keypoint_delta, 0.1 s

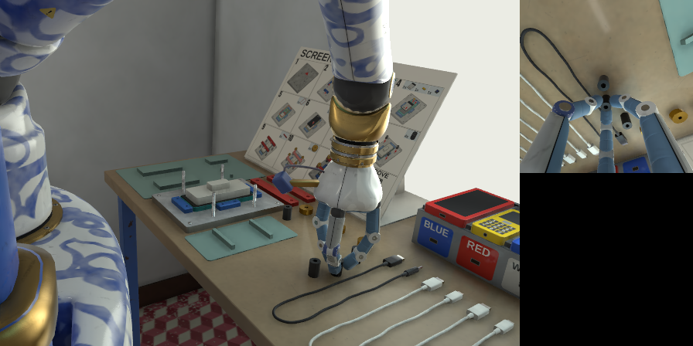R 133 336 572, 0 100 0, 44 0 90, 12, tips 0 -15 147, 12 7 147, -11 7 147. Base. Camera 359, 2 35 94, 100 -6 0

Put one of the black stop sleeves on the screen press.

R498495501506500510495500489t500503498i494496496m506496496
